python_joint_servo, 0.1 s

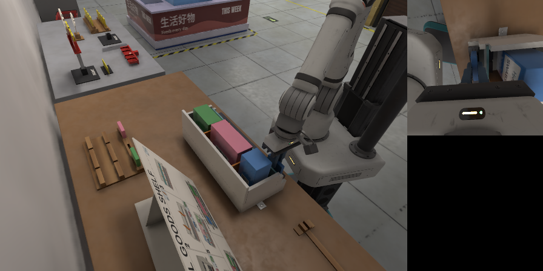R joints -40 2 139 -1 39 -68, 302 197 93, 1 -1 -100, 95 31 0, 12. Torso joints 433. Base. Camera 630 627 665, -16 -71 -69, -98 20 2
arm.servo_j([-0.692, 0.034, 2.431, -0.015, 0.677, -1.187])
arm.gripper.move(0.012)
torso.move(0.433)
base.move(0.000, 0.000, 0.000)

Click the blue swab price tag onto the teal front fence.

arm.servo_j([-0.700, 0.029, 2.428, -0.022, 0.687, -1.175])
arm.gripper.move(0.000)
